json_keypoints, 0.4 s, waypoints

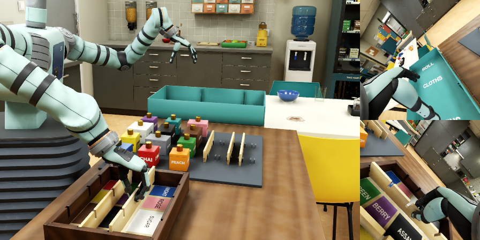R 353 -581 63, 4 0 -100, 95 -32 3, 1, tips 14 33 105, 21 47 106, 5 46 106. L 565 243 240, 0 0 -100, -100 0 0, 81, tips 13 10 103, 18 -89 104, 3 -90 105. Base. Camera 357 -1286 438, 12 95 -28, 99 -12 1
{"right": {"points": [348.9, -581.2, 182.4, 343.2, -577.3, 62.2, 363.1, -583.9, 62.8], "thumb": [13.6, 32.8, 104.7], "index": [20.6, 46.5, 105.7], "middle": [5.4, 46.3, 105.5]}, "left": {"points": [565.5, 242.8, 360.3, 514.8, 242.9, 240.5, 615.4, 242.9, 240.2], "thumb": [12.8, 10.3, 103.3], "index": [17.8, -89.0, 104.3], "middle": [3.5, -89.5, 105.3]}, "base": [0.0, 0.0, 0.000]}

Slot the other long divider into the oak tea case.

{"right": {"points": [350.4, -578.3, 172.5, 343.6, -576.2, 52.3, 362.9, -582.6, 52.8], "thumb": [15.1, 48.0, 98.7], "index": [18.6, 38.6, 102.7], "middle": [4.8, 39.3, 102.4]}, "left": {"points": [565.2, 242.0, 360.6, 514.6, 242.2, 240.8, 615.2, 242.2, 240.5]}, "base": [0.1, 0.0, 0.000]}
